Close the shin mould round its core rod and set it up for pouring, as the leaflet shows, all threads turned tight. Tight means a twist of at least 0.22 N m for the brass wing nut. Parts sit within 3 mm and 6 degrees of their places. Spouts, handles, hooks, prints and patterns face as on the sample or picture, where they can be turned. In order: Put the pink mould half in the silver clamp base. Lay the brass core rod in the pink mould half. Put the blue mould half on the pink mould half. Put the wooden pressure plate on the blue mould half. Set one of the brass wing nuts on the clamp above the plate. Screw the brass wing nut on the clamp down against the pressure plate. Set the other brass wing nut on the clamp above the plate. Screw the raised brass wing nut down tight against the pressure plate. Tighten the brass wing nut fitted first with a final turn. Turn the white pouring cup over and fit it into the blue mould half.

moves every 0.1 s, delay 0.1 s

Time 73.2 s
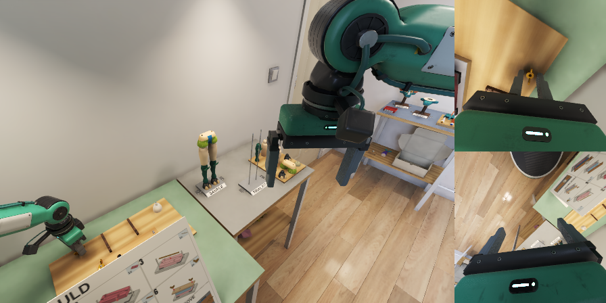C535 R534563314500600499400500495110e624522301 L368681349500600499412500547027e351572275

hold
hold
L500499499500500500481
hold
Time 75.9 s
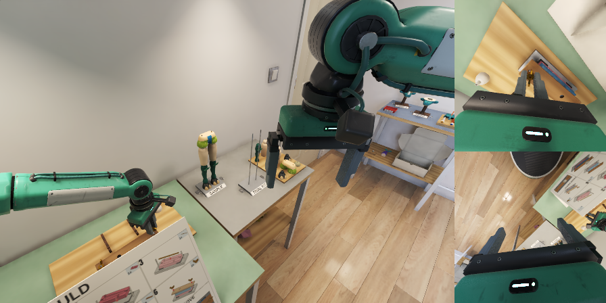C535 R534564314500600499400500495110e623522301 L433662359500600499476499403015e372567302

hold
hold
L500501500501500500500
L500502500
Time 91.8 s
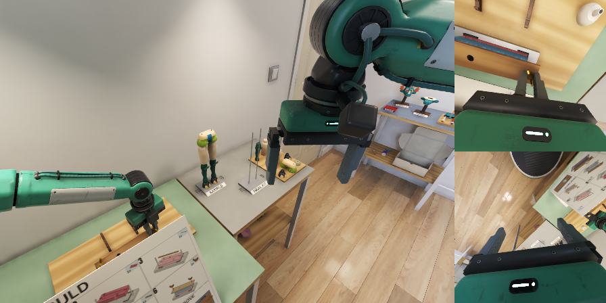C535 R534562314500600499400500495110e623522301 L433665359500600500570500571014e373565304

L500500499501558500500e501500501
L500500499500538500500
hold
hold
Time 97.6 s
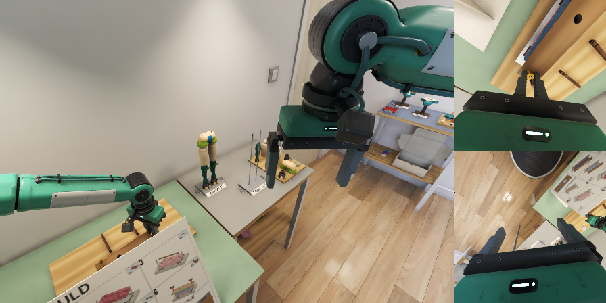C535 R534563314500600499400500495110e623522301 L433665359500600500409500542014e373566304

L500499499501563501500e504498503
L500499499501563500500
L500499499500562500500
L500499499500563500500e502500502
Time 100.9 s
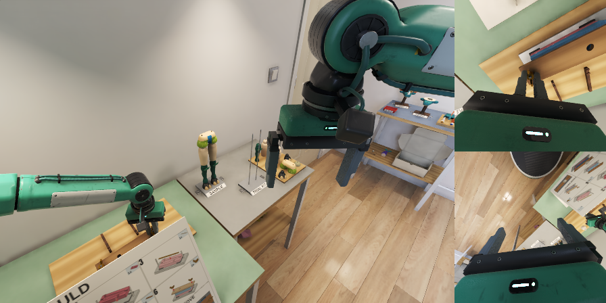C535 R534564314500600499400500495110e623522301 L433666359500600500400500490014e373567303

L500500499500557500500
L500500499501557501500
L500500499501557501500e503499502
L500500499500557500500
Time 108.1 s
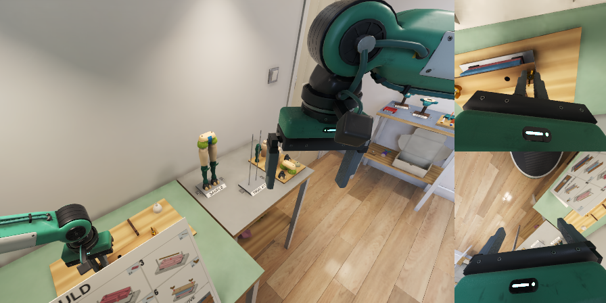C535 R534564314500600499400500495110e624523301 L403667329499600500408499461015e348567269

L500499499500545500500e501496503
L500499499500556500500
L500499499500556500500
L500499499500556500500e502495505
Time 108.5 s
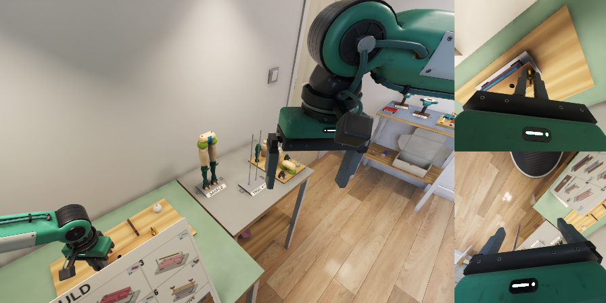C535 R534564314500600499400500495110e624523301 L403667329500600500401500511015e348566270

L500499499500555500500
L500499499500547501500
L500499499501538501500
L500499499500533500500
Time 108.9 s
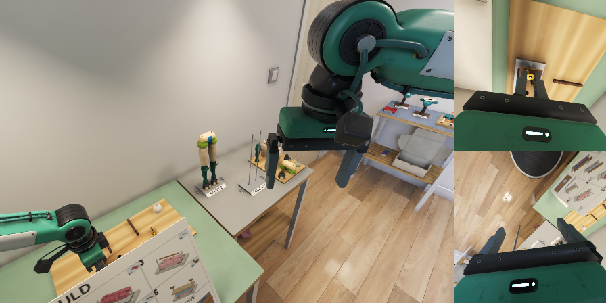C535 R534564314500600499400500495110e624523301 L403667329500600500434500575014e348565271

L500499499500531500500e502498504
L500499499500521500500
hold
hold
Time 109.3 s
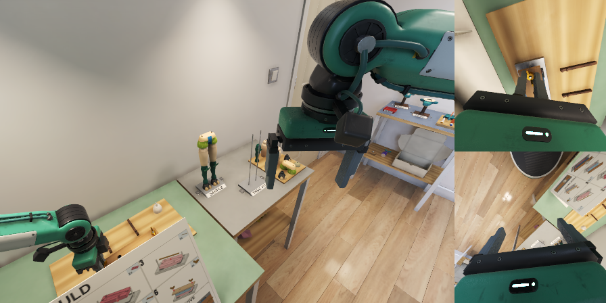C535 R534564314500600499400500495110e624523301 L403667329500600500467500594015e348564271

hold
L501499499500502500515
hold
hold
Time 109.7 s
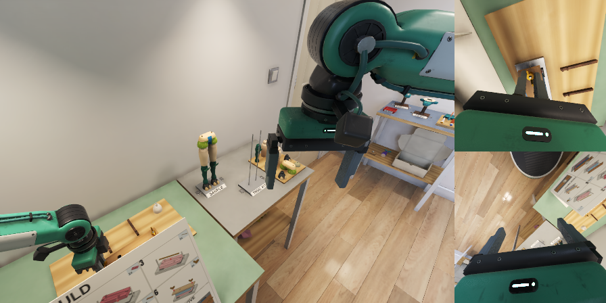C535 R534564314500600499400500495110e624523301 L403667329500600500469500595025e348564271

hold
L501495499
L500489499
L500483499
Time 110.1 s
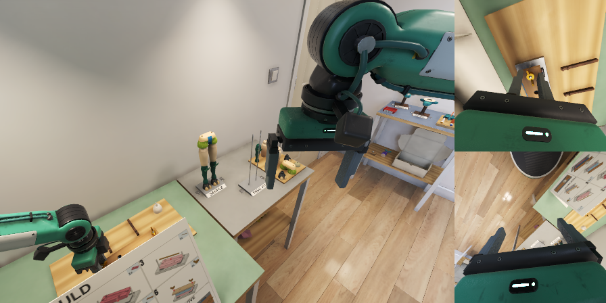C535 R534564314500600499400500495110e624523301 L403666329500600500470500595030e348564270

L501480501500499500500
L503484507500495500500
L507492518500490500500
L511497532500484501500e517497532
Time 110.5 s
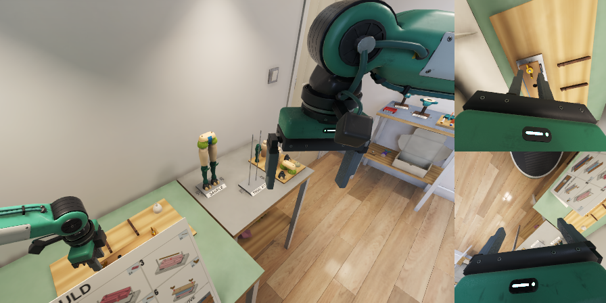C535 R534564314500600499400500495110e624523302 L403660330500600500467500594030e347562269

L515499545500477500500e524498542
L517499554501472500495e528500544
L518499558501470500500e532503545
L519500558500469500500
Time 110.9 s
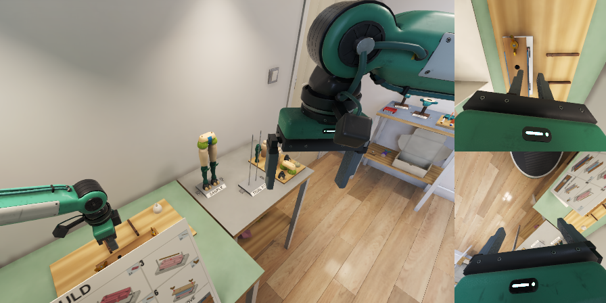C535 R534565314500600499400500495110e624523301 L408660347500600500440500580025e356562284

L519501559500469500500
L519508559501469500500
L518513559501470500500e548518541
L518517556501471500500e552521539
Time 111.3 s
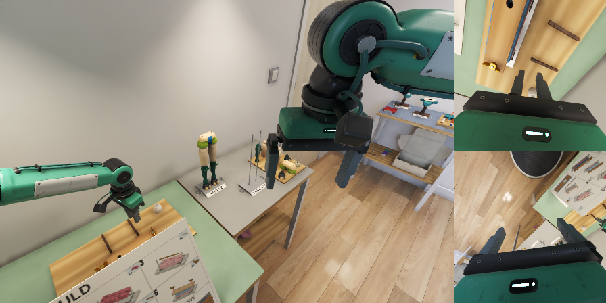C535 R534564314500600499400500495110e624523301 L415661372500600499411500546025e371566301

L516518552501473501500e554524534
L513516541501478501500e548524526
L508510527501485500500
L503506514501492500500
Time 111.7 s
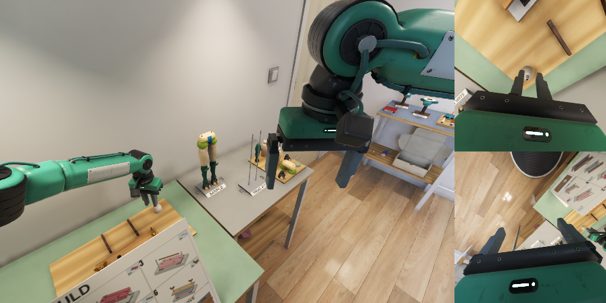C535 R534565313500600499400500495110e623522301 L422670395500600499400500507025e394576316

hold
hold
hold
hold
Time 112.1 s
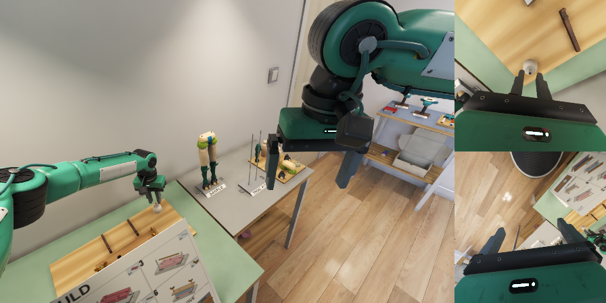C535 R534564313500600499400500495110e624523301 L422671397500600499400500503025e395577317

L500503499
L500507498
L501509498501500500500
L501507499
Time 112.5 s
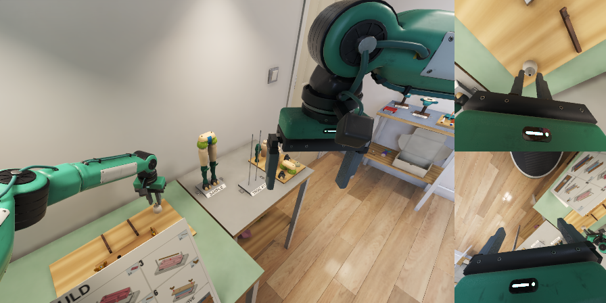C535 R534565313500600499400500495110e624523301 L422673397500600499400500503025e396578317

L500506499
L500505498
hold
L500500499
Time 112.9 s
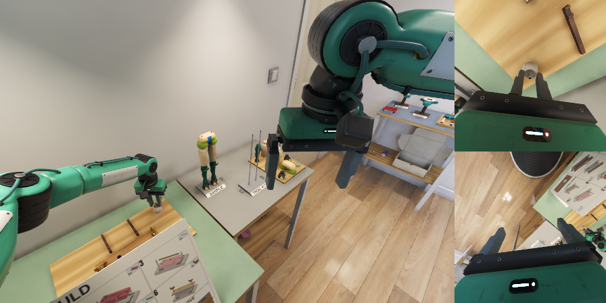C535 R534565313500600499400500495110e624523301 L422676397500600500400500503025e396580317

L500499499500500500482
hold
hold
hold
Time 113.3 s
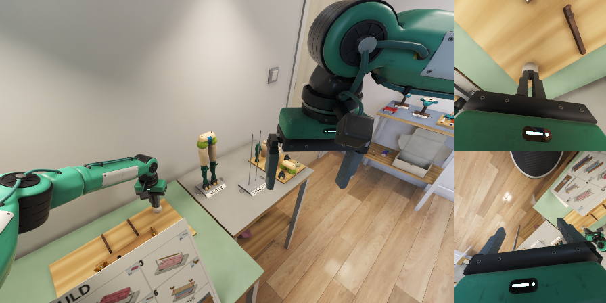C535 R534565313500600499400500495110e624523301 L422676397500600500400500503009e396580317

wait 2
R494499502499503500500 L500493496500500498500
R487500505497507500500 L500485490500499495500
R474505512493513500500 L500473479500499487500e464486483
R462510518490518501460 L501464468499498479500e449485471
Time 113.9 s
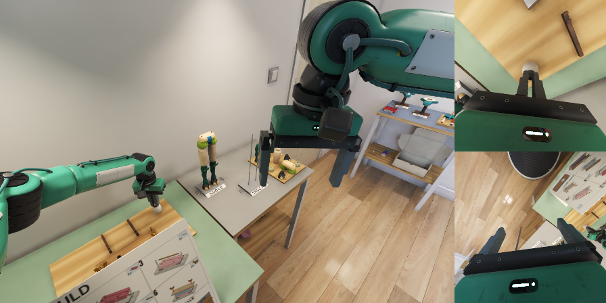C535 R530565315500600496400500502110e621522303 L422672395505600500400505502009e393579315

R452519522488522502460 L501457459499498473500e441490461
R449526524488524503460 L502456454499498470500e442497454
R450534525489524504500 L503453454500498470500
R452537524490523506500 L503451457500498471500
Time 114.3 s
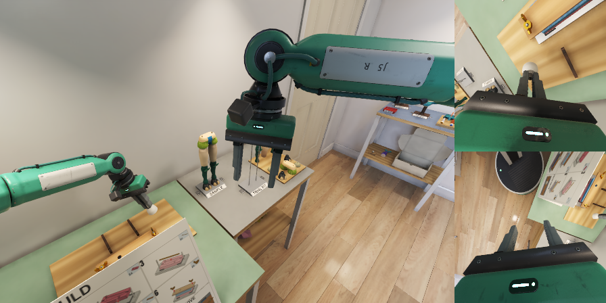C535 R511574325494598480406501533056e606523314 L424655378541591501409541499009e370573300

R453539524490523507500e469525523 L503451465500498477500
R453539525490523508500 L502455476500499484500
R453539525491523508500 L503466487500500491500
R453539526492523509500 L502479495
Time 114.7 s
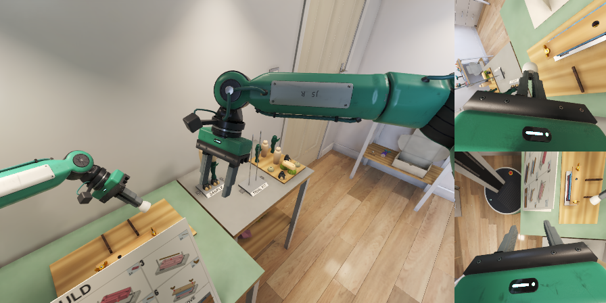C535 R491590335477592469421501562056e593533324 L425636366565576504424565498009e355573282

R452539527493523510500 L502489499
R452538527494524510500e475533512
R451538527494524511500e474532510
R451537527495523512500
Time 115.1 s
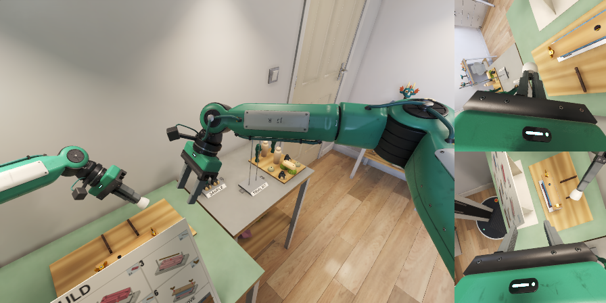C535 R470606346457585470446501584056e582547329 L425633366566575503425566498009e354572280

R452538528496523512500
R453536529497523512500
R454533529498523513500
R458528527500521512500
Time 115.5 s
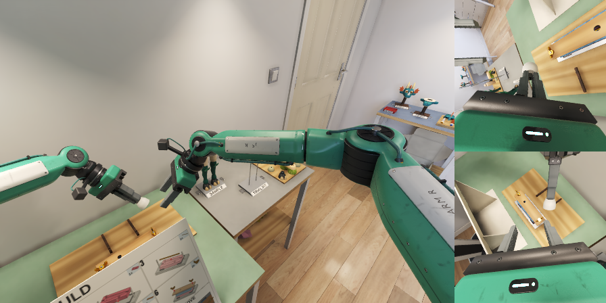C535 R450622358436575482475502597056e570561332 L425633366566575503425566498009e354572280

R469519520501516509500
R481511513501510506500
R492504506500505503500
hold
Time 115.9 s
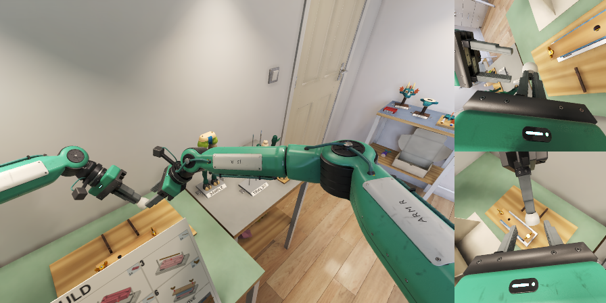C535 R438630365426567495495501600056e561570332 L425633366566575503425566498009e354572280

R501498499501501501500
hold
hold
R501499499
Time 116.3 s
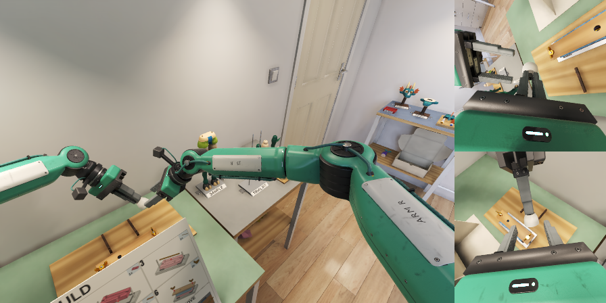C535 R437630365426567497496500600056e561570332 L425633366566575503425567498009e354572280

hold
R500502499
R497508500
R494512501
R492511500
R492508499
